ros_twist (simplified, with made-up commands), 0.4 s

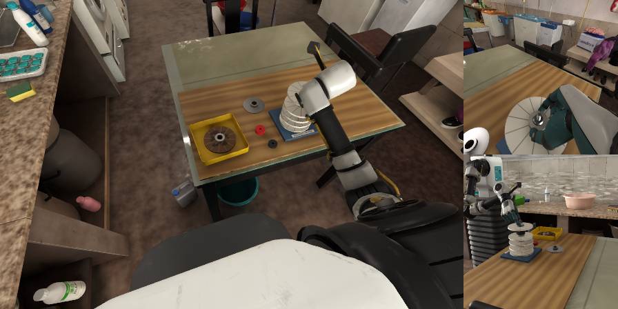R 511 -459 189, 46 17 -87, 34 -94 0, 20, tips 15 22 124, 14 69 125, 7 45 63, -10 43 56, -22 42 51. Base. Camera 69 -27 670, 48 -16 -86, -31 -95 1

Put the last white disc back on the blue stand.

twist: {linear: {x: 0.000, y: 0.000, z: -0.051}, angular: {x: 0.00, y: 0.00, z: 0.00}}
gripper: {position: 0.004}
thumb: {thumb_x: 0.000, thumb_y: 0.000, thumb_z: 0.000}
index: {index_x: 0.000, index_y: 0.000, index_z: 0.000}
middle: {middle_x: 0.000, middle_y: 0.000, middle_z: 0.000}
ring: {ring_x: 0.000, ring_y: 0.000, ring_z: 0.000}
little: {little_x: 0.000, little_y: 0.000, little_z: 0.000}
cmd_vel: {linear: {x: 0.000, y: 0.000}, angular: {z: 0.000}}
